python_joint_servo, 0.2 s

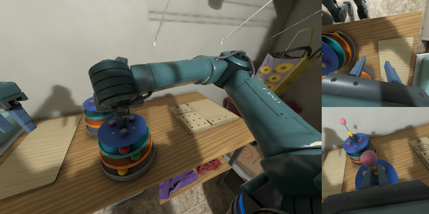R joints 109 21 -85 121 -119 99 97, 455 -28 267, 77 -2 -64, -3 -100 0, 14. L joints 112 49 -88 93 -74 107 -153, 460 252 259, 0 0 -100, 35 94 0, 54. Torso joints 274. Base. Camera 112 -32 463, 78 -31 -54, -37 -93 0
right.servo_j([1.905, 0.372, -1.488, 2.103, -2.069, 1.733, 1.692])
right.gripper.move(0.014)
left.servo_j([1.960, 0.850, -1.541, 1.631, -1.284, 1.868, -2.672])
left.gripper.move(0.054)
torso.move(0.274)
base.move(0.000, 0.000, 0.000)

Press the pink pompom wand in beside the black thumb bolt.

right.servo_j([1.897, 0.337, -1.491, 2.086, -2.081, 1.723, 1.691])
right.gripper.move(0.000)
